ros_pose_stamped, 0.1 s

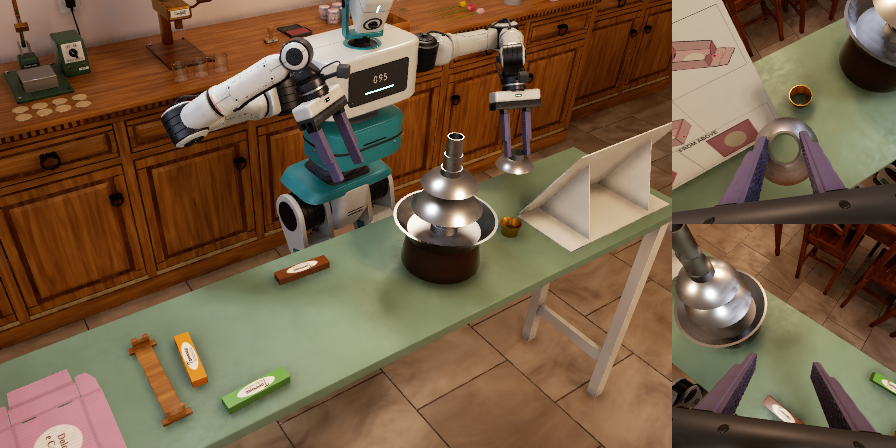R 396 -300 323, 44 18 -88, 38 -93 0, 76. L 415 277 173, 44 -22 -87, -44 -90 0, 43. Base. Camera 1307 -1021 1017, -64 49 -59, 60 80 0
right_pose: {position: {x: 0.3956, y: -0.3004, z: 0.3230}, orientation: {x: -0.952, y: -0.188, z: -0.239, w: 0.046}}
right_gripper: {position: 0.0764}
left_pose: {position: {x: 0.4154, y: 0.2767, z: 0.1732}, orientation: {x: 0.942, y: -0.221, z: 0.245, w: 0.058}}
left_gripper: {position: 0.0434}
base: {forward: 0.0000, left: 0.0000, turn_left: 0.000}

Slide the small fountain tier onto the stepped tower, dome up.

right_pose: {position: {x: 0.3956, y: -0.3006, z: 0.3229}, orientation: {x: -0.951, y: -0.188, z: -0.239, w: 0.046}}
left_pose: {position: {x: 0.4244, y: 0.2403, z: 0.2091}, orientation: {x: 0.938, y: -0.228, z: 0.252, w: 0.064}}
left_gripper: {position: 0.0336}
base: {forward: -0.0002, left: 0.0001, turn_left: 0.000}
